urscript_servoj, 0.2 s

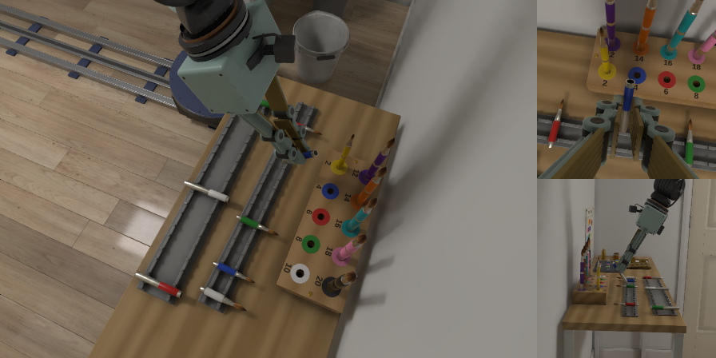R joints -33 42 115 74 24 54, 616 536 931, 0 47 -88, 100 -1 0, 10. Torso joints 164. Camera 882 596 1427, -36 -15 -92, -37 93 -1
servoj([-0.5727, 0.7355, 2.0018, 1.2995, 0.4220, 0.9433])
rq_move(241)
set_torso([0.164])

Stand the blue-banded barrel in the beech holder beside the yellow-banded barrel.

servoj([-0.5410, 0.7707, 2.0220, 1.6319, 0.5483, 0.5939])
rq_move(255)
